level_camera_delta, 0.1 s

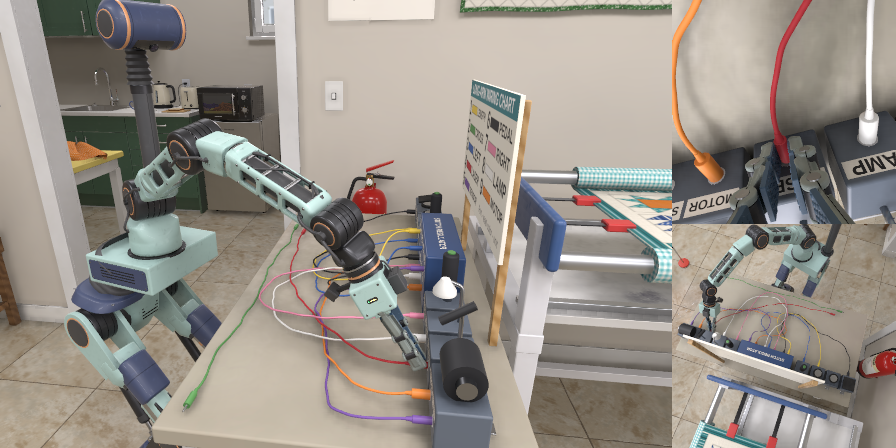R 138 497 663, 49 87 -8, 14 1 99, 11. Base. Camera 548, 0 35 94, 100 0 0

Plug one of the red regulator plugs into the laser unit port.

R499499501501500499510 B500500500
